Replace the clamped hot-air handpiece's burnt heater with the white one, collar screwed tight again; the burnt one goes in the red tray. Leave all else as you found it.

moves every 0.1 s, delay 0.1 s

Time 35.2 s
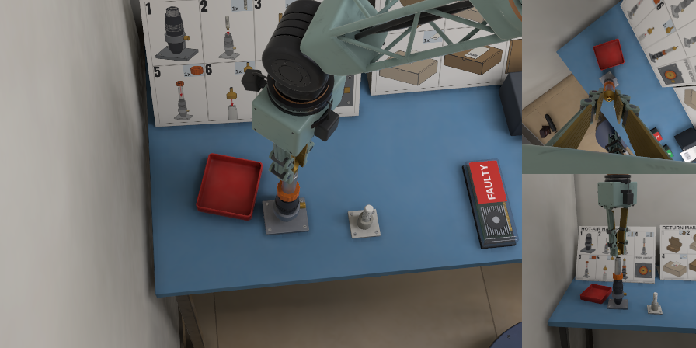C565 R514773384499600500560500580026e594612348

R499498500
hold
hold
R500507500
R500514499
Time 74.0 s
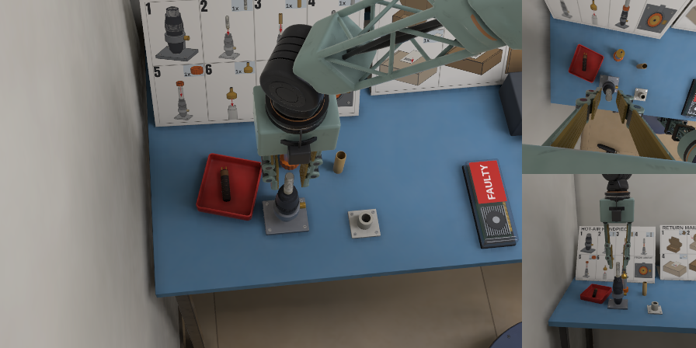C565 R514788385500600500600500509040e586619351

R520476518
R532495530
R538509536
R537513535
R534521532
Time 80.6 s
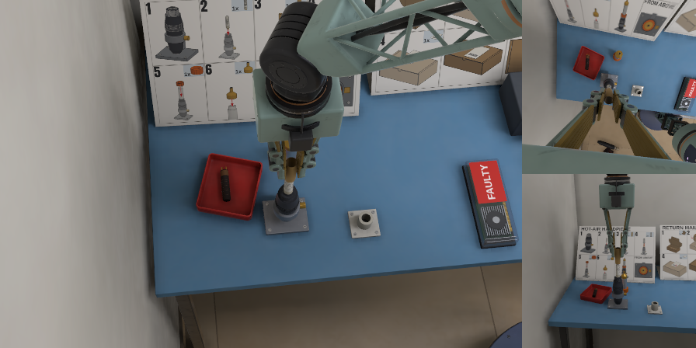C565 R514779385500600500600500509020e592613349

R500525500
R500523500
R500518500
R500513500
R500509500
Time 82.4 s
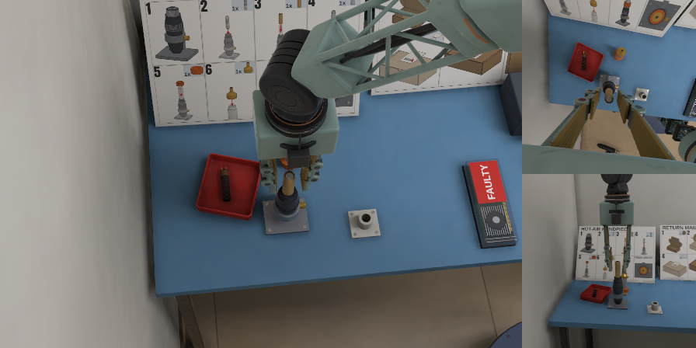C565 R514792385500600500600500509044e585620352

R500485500
R501471501500499500500
R501464504500497500500
R502472511500491500500
R501487519500485499518
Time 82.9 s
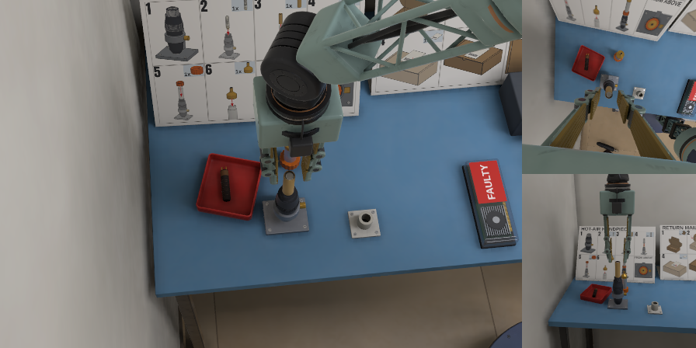C565 R514781385500600500599500511044e591614349

R501499522500483499500
R502502522500483499500
R502503523500483500500
R502505522500483500500
R503506522500483500500
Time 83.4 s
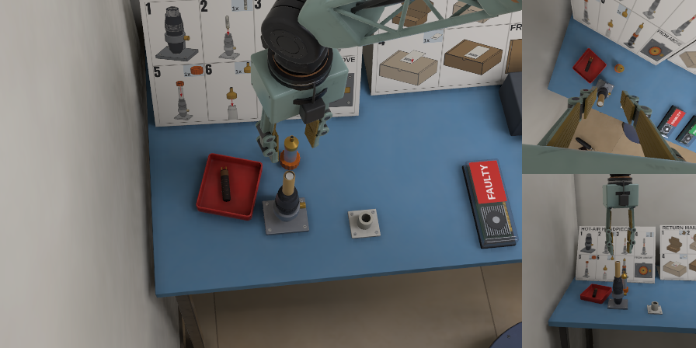C565 R515778397500600500591500542062e592615355

R502507522501483500500
R502510522501482500500
R502515522501483501500
R502524522501484501500
R502533518502486499500
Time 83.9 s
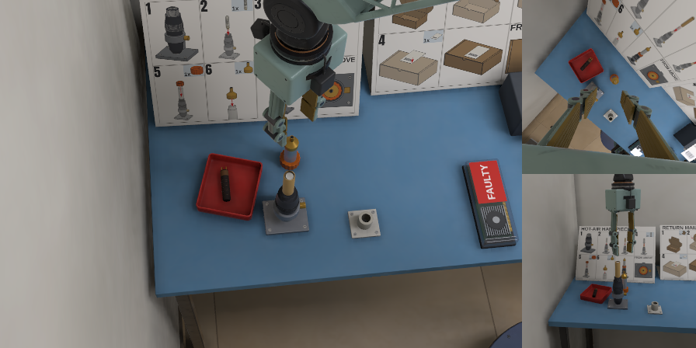C565 R516784409500600499572500570062e591620364

R500536511503492499500
R500534504503497500500
R500524500
R500514499
R500505499
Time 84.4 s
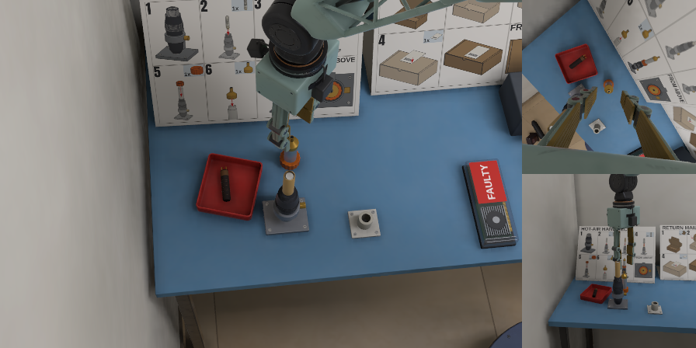C565 R516801415502600501561498579062e583630370

R500502500
hold
hold
hold
hold
R500506500
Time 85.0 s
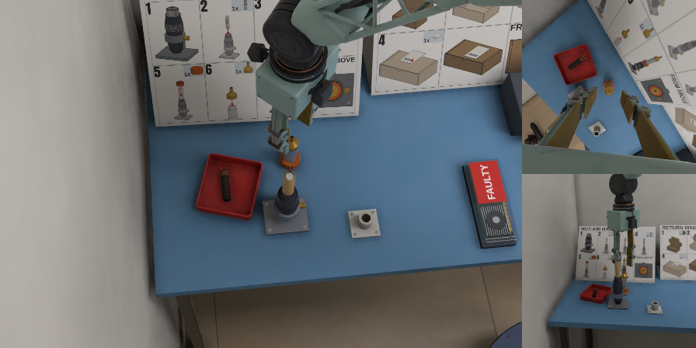C565 R516802415501600502561498579062e583631370

R500513500
R500524500
R501533500
R500540501
R500542501
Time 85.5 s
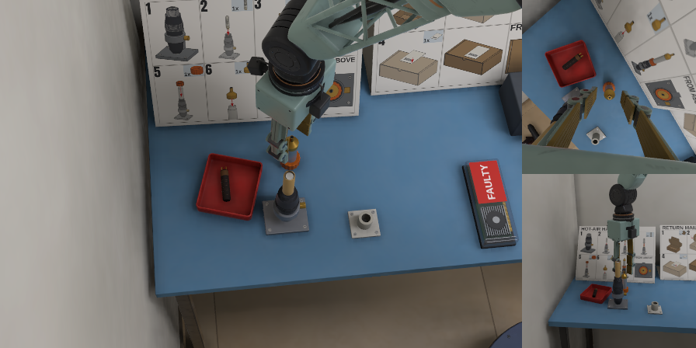C565 R517815415502600502561498579062e578637373

R500537500
R500529500
R500519500
R500511500
R500505500
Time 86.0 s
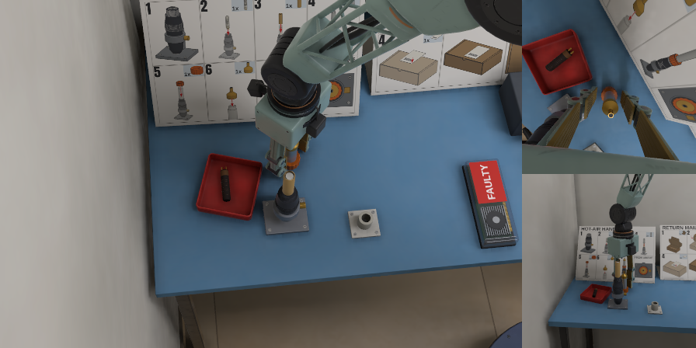C565 R516831415502600502561497579062e571648378

hold
R500500500500499500500
R500499500500499500460
R500500500500500500460
R500500500500500500460
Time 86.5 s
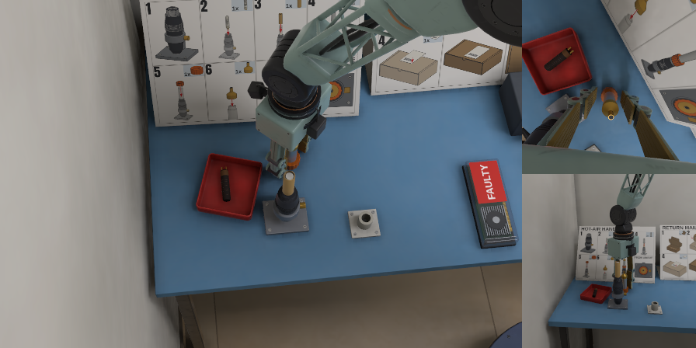C565 R516832415501600502561498580062e571649378

R500500500500500500460
R500500500500500500460
R500500500500500500490
R500500500500500500490
R500499500500500500490
hold
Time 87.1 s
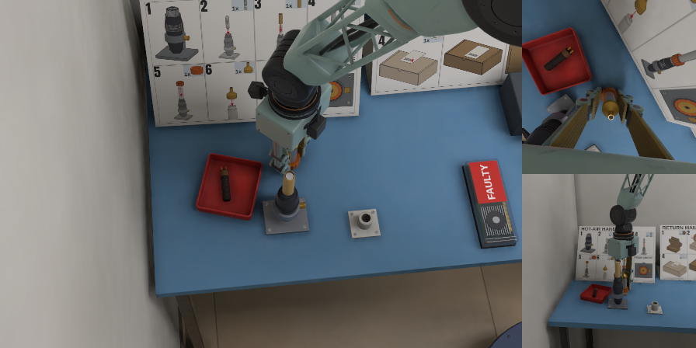C565 R516832415501600502561498579039e571649378

R500500500
hold
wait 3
R500493500
R500485500
R500475499
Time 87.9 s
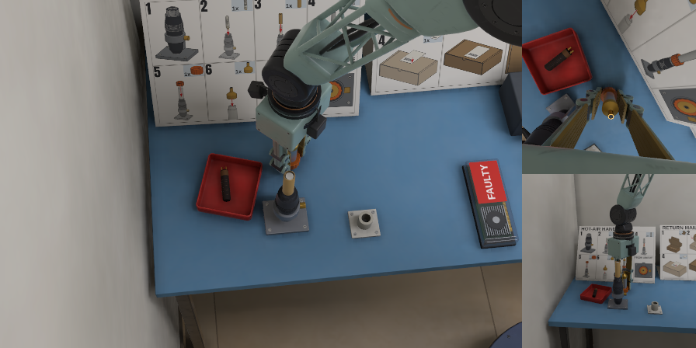C565 R516831415501600502561498579039e571648378

R500470499
R500469500
R500470500
R499464501
R500455500500501499500
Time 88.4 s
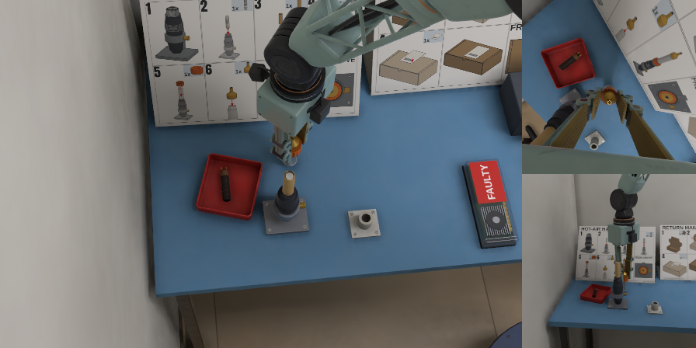C565 R516815415501600503561498579039e578638373

R500450500
R500450499
R500449498
R499449496
R499451492499500499500
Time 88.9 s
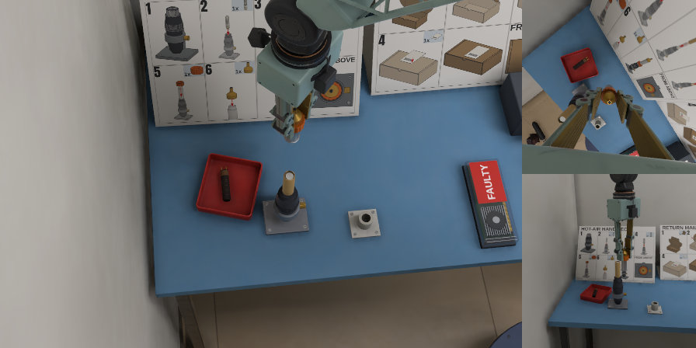C565 R516788414501600503561497579039e589623366

R498454486
R498461474498499500500
R497471464497498500500
R497483457
R496491456
